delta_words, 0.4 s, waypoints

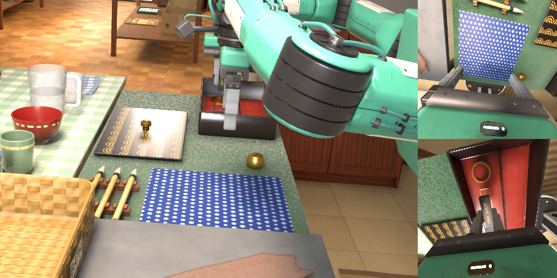R 69 418 1582, 1 100 0, 100 -1 -1, 21. L 62 326 1021, 0 100 1, 1 -1 100, 110. Base. Camera 1229, 3 35 94, 100 -8 0

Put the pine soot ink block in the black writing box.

R down 52 close 21 L right 0 B500500500
